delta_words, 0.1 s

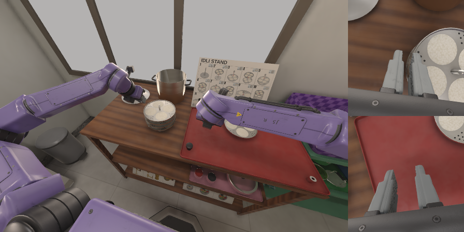R 156 381 350, 23 83 51, 91 1 -42, 30. L -165 361 479, 18 83 52, 95 -1 -32, 14. Base. Head 17 45. Camera 1286, 0 71 71, 100 0 0

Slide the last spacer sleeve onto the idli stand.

R right 66 down 10 near 36 tipnear 1 cw 3 tipright 1 L left 17 up 6 near 4 tipaway 0 B500500500
